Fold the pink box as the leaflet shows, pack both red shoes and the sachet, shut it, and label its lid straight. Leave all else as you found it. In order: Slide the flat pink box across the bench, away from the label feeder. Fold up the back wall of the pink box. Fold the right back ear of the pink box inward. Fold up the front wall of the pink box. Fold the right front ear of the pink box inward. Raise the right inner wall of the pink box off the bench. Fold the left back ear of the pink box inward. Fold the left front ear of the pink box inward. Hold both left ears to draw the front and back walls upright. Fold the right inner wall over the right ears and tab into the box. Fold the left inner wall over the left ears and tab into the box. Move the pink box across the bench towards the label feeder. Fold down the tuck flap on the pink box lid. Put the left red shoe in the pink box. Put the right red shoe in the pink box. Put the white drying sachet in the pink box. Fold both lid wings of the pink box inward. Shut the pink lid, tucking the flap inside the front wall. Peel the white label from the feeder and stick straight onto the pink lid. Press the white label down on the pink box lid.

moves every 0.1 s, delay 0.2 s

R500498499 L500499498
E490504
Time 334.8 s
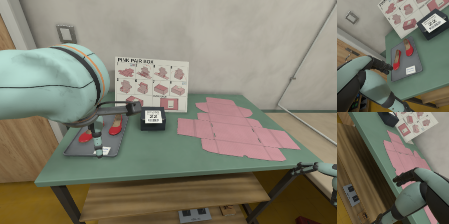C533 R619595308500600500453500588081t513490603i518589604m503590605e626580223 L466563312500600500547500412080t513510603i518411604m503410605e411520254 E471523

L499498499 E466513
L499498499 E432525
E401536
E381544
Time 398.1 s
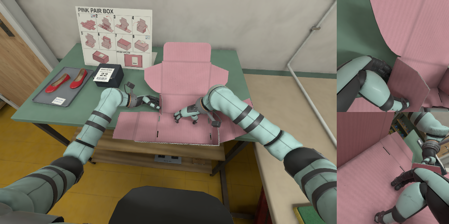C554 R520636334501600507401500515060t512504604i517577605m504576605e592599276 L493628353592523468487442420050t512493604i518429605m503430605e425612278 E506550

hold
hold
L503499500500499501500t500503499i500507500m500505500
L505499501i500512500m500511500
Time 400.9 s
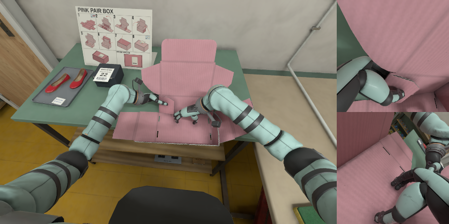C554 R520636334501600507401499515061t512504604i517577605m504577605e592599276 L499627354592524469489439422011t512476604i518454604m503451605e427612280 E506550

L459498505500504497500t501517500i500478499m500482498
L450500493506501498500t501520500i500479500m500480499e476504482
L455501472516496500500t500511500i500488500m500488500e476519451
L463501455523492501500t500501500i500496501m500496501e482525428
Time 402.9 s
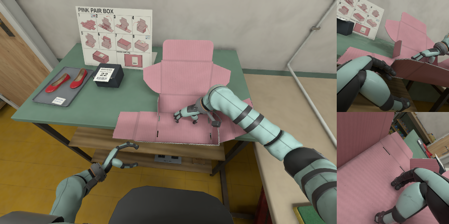C554 R520636334501600508401499515061t512504604i517577605m504577605e592599277 L470632295594533510508508401050t513493604i518430605m503429605e424612197 E506550

L513500521500499500500e492509521
L511499528502498500500
L508498531505498500500
L514496527511499500500e504512524
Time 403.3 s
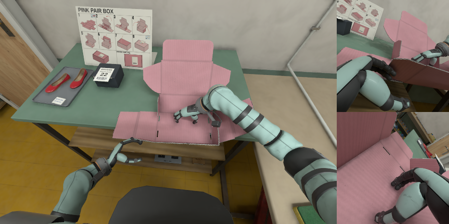C554 R520636334501600508401500515061t512504604i517577605m504577605e592599277 L474632302594532511508509401050t513493604i517430605m503429605e423615201 E506550

L523495520516499499500i500498500e506509519
L528494509520500499500i501497500e514507510
L529493498521502500500e519505503
L527489491515505502500i501497500e501502503
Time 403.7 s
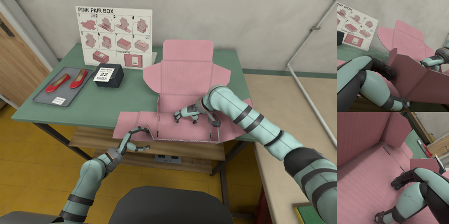C554 R521636334501600507401499515061t512504604i517577605m504577605e592599277 L482631312594528518510528404050t513492604i517431605m503429605e425620212 E506550

L524487487507506503500e485498504
L514491490502504502500e488498502
Le496499501
L501499500500501500500i500501500
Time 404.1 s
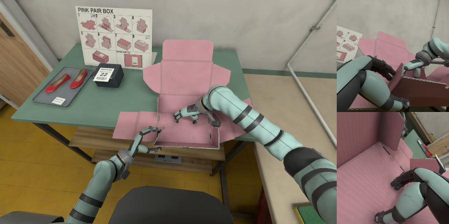C554 R520636334501600507401499515061t512504604i517577605m504577605e592599277 L492626308595527517503545411051t513492604i518428605m503429605e426620213 E506550

hold
Li500502500
L501499500t500495500i500501500m500504500
L503499500500501501500t500489500m500510500
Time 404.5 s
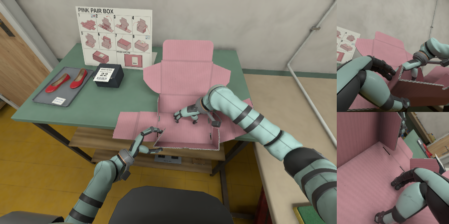C554 R520636334501600507401499515061t512504604i517577605m504577605e592599277 L493626307595527516502545411051t513492604i518428605m503429605e425620214 E506550

L505500500t500487500m500512500
L505500500500502501500t500489500m500498500
L506500500500502501500t500501500i500502500m501500499
L506500500500502501500t500497499i500506500m501502499
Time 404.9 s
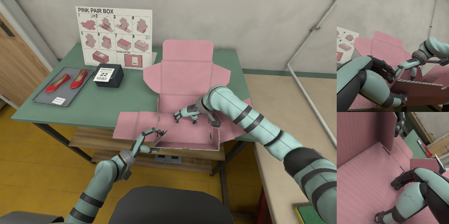C554 R520636334501600507401499515061t512504604i517577605m504577605e592599277 L494626307595528515501545411037t513483604i518428605m503438606e424620214 E506550

L505500500t500499499i500505500
L503500499m500503500
Lt500496500i500504500m500504500
L501500499
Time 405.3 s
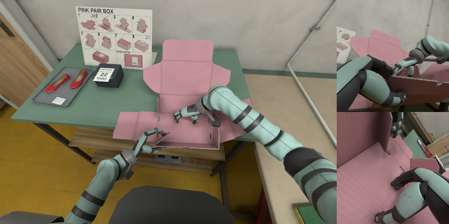C554 R520636334501600507401499515061t512504604i517577605m504577605e592599277 L496627307595529513498545411032t513481604i518433605m504437605e424621216 E506550

L500500498t500496500m500504500
Lt500495499i500504499m500505499
L500500499t501494499i500504499m500506499
Lt501493499i500505500m500506499
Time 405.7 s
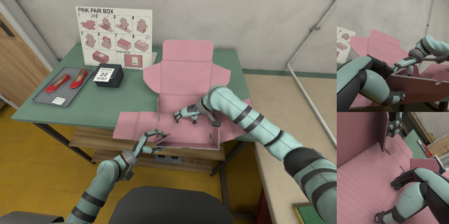C554 R520636334501600507401499515061t512504604i517577605m504577605e592599277 L496627306595529513498545411027t513478604i518437605m504439605e424621215 E506550

Lt501493499i500504500m500506499
Lt501492498i500505500m500506499
Lt500491498i500505499m500506499
Lt500490497i500505498m500506498
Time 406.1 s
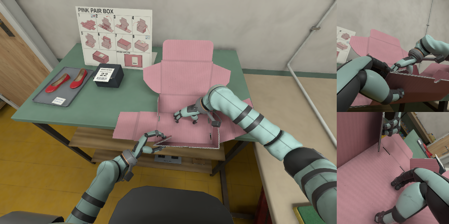C554 R520636334501600507401499515061t512504604i517577605m504577605e592599277 L496627306595529513498545411018t513473603i518442605m504444605e424621215 E506550

Li500505499m500506499
L500498502t500498499i500501500m500501499
L500497503500499500500t500504501i500497501m500497501
L499496504t500505501i500495501m500495501
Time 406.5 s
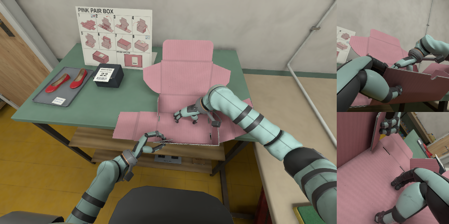C554 R520636334501600507401500515061t512504604i517577605m504577605e592599277 L496627306595529513498545411007t513467602i518447604m503449604e424621215 E506550

L499496504500499499500t500504501i500496501m500496501
L500496505500498499500t500503500i500496500m500496500
L500497505500498499500t500503500i500496500m500496500
L484498502500497498500t500512500i500488500m500489500
